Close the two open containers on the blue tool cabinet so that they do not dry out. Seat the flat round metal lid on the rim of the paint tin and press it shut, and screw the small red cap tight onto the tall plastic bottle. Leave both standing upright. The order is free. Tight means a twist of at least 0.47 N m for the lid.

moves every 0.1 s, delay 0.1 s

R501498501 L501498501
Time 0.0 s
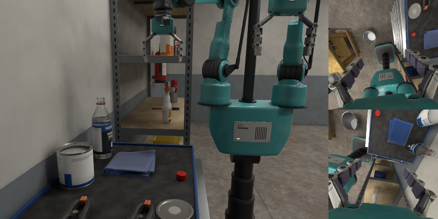C512 R497503485500600500400500509116e576425557 L579496415500600500400500509116e634430508

R502501498500501500500
R503506492500504500500
R504514482500508500500
R504523470500512500500
R505532458500516500500 L502499501
R506539449500519500500
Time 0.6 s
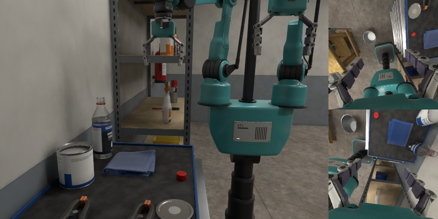C512 R498506480500600500401500516116e572424554 L579496415500600500400500509116e634430508

R507542444499521500500
R507543442499522500500
R508544442499523500500
R508544442499523500500
R508544442499523500500
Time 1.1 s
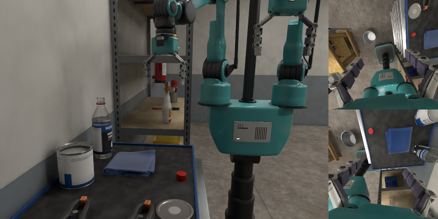C512 R500523458500600501410500543116e558424538 L579496415500600500400500509116e634430508

R507544441499523500500
R507545441499523500500
R507545442499523500500
R508545442499523500500
R507545443499523500500
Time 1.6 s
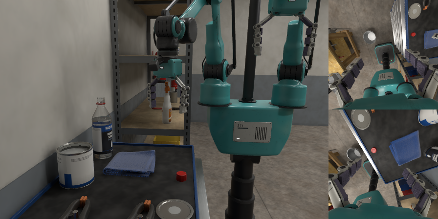C512 R502541435500600501427500569116e547430516 L579496415500600500400500509116e634430508

R507546443499522500500
R507546443499522500500
R507547443499522500500
R507547444499523500500
R507548445499523500500
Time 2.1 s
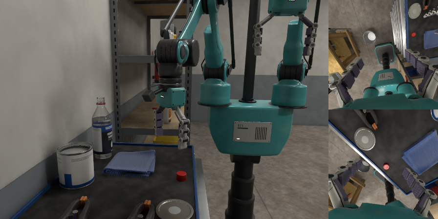C512 R504560412500600500452500588116e540444493 L579496415500600500400500509116e635430508

R507549447499523501500
R506547454499521501500
R505544463499519500500
R504536475499515500500
R503526486499510500500
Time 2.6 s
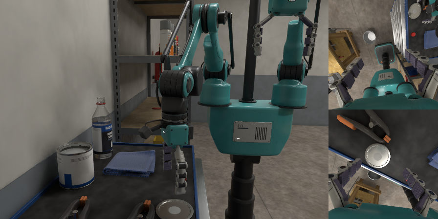C512 R505580392500600501480499598116e537464476 L579496415500600500400500509116e635430508

R502515494499506500500
hold
hold
hold
R501499501
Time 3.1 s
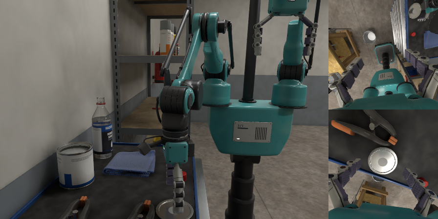C512 R506587388500600500489500599116e536471472 L579496415500600500400500509116e635430508

hold
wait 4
R502497501
R502496501
hold
R502496501
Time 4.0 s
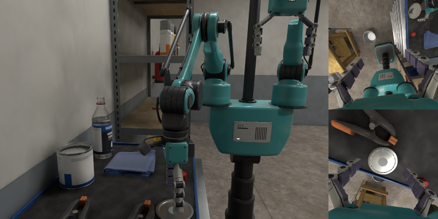C512 R506587388500600500489500599116e536471472 L579496415500600500400500509116e635430508

hold
hold
hold
R502504501
R502511501
R503518501
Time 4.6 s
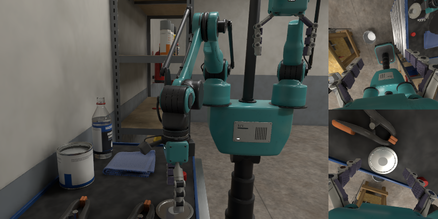C512 R506587388500600500489500599116e537470472 L579496415500600500400500509116e635430508

R503521502
R502519502
R502514501
R501507501
R501503501
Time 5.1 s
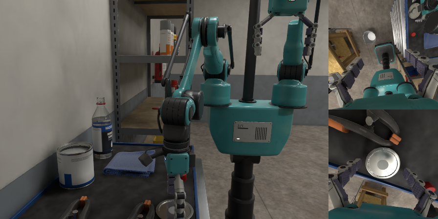C512 R507595388500600500489500599116e536475470 L579496415500600500400500509116e635430508

hold
hold
R501498501501500500476
hold
hold
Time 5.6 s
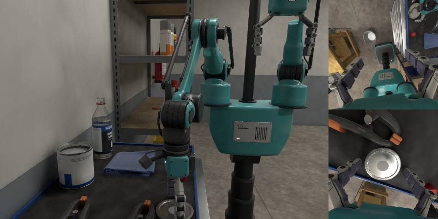C512 R507596388500600500489500599116e536476469 L579496415500600500400500509116e635430508

hold
hold
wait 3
R502495503500499500500
R504487506
R505475513500497501500
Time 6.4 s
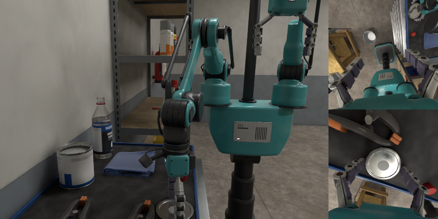C512 R507595388500600500489500599102e536476470 L579496415500600500400500509116e634430508

R504463521500495501500
R496456530500494500500
R485454536500493500500
R470456538500493500500
R457459536500492500500
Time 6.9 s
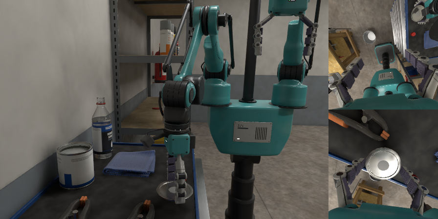C512 R506583396500600500483500599102e537463477 L580496415500600500400500509116e635430508

R446463533501492500500
R440466530501492500500
R437469527501492500500
R435471525500492501500
R434473523500492501500
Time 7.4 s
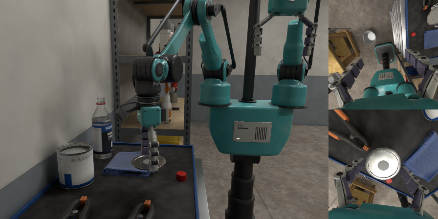C512 R486569409501600500473500596102e530454487 L579496415500600500400500509116e635430508

R433474522500492501500
R432475522500492501500
R431476521500493501500
R430477520499493501500
R431478519499493501500
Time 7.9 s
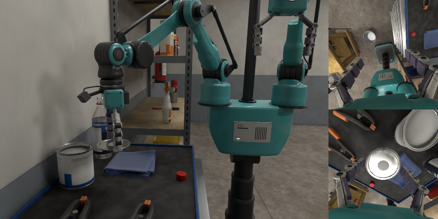C512 R459559417500600501462500593102e520455493 L579496415500600500400500509116e635430508

R435480518500493501500
R442483516500493501500
R455488513500494501500
R468493509
R482496506
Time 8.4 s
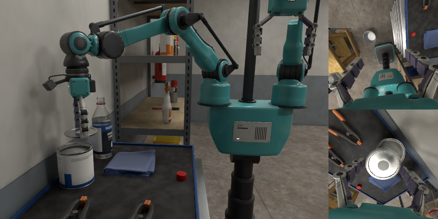C512 R434552424501600500454500589102e510463495 L579496415500600500400500509116e635430508

hold
R498497502500499500500
hold
hold
hold
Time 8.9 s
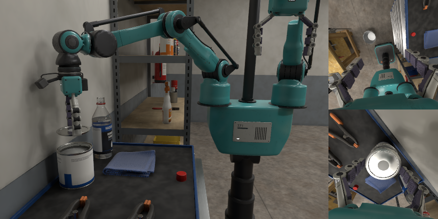C512 R429552425500600500452500588102e507466495 L580496415500600500400500509116e635430508

hold
hold
R501504502
R501510502
R501519502
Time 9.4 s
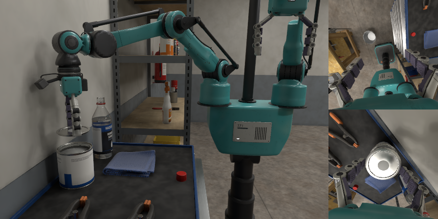C512 R429553425500600500451500587102e507466495 L579496415500600500400500509116e635430508

R501525503
R501526503
R501524503
R501519502
R501513501
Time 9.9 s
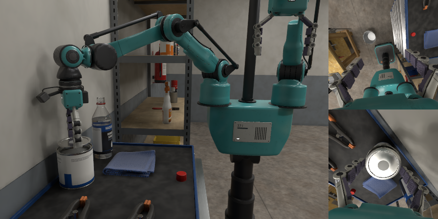C512 R429563426500600500451500587102e506469494 L579496415500600500400500509116e635430508

R501507501
hold
hold
hold
hold
R501499501500500501514
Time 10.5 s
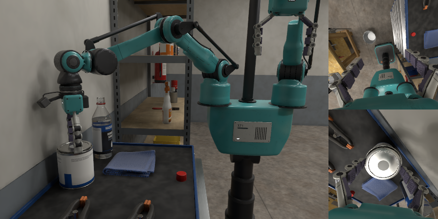C512 R429565426500600500451500587102e505470494 L580496415500600500400500509116e635430508

hold
hold
hold
hold
hold
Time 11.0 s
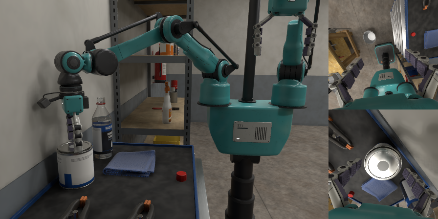C512 R429566426499600500451500587116e505470494 L579496415500600500400500509116e635430508

R502493501
R501486501
R501481501500500500492
R501481501
R501483502500500500460
R501487501500500500460
